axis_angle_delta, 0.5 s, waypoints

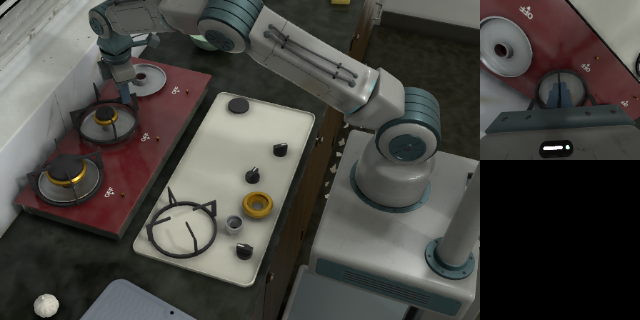R 710 -62 143, 0 -1 -100, -72 69 -1, 3. Camera 100 828 1067, 22 -64 -74, -94 -34 1

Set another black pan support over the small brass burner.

position: 0.0 0.1 -0.8; rotation: 0.61 -0.34 0.72 0.5; gripper: 0.0
